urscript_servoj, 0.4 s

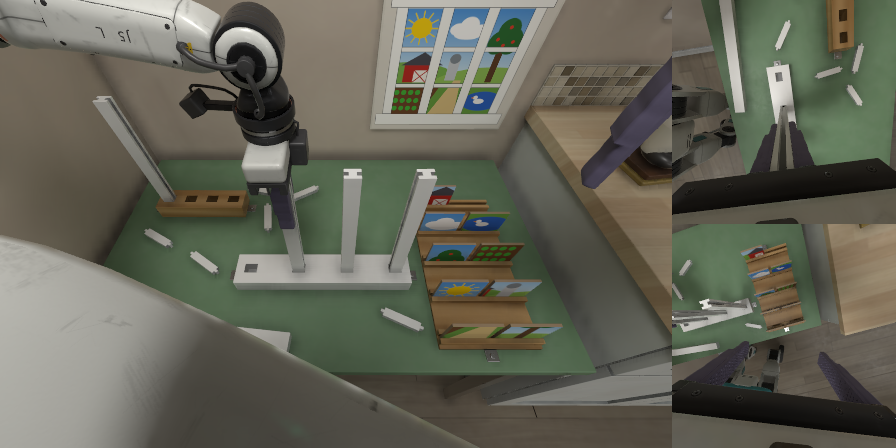R joints 132 38 -104 100 -56 98 -120, 406 -172 1165, 0 0 -100, 0 -100 0, 128. L joints 114 54 -115 122 -81 78 -3, 382 228 960, 0 0 -100, 91 41 0, 19. Torso joints 379. Base. Head 24 53. Camera 138 30 1340, 55 24 -80, 41 -91 0
servoj([2.3050, 0.6704, -1.8077, 1.7390, -0.9740, 1.7107, -2.0986]) # right
rq_move(0) # right
servoj([1.9947, 0.9491, -2.0141, 2.1208, -1.4072, 1.3666, -0.0496]) # left
rq_move(216) # left
set_torso([0.379])
set_base([0.000, 0.000, 0.0000])
set_head([0.4191, 0.9257])

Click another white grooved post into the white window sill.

servoj([1.9742, 0.9488, -2.0235, 2.1238, -1.4318, 1.3479, -0.0430]) # left
rq_move(255) # left
set_base([0.000, 0.000, -0.0002])
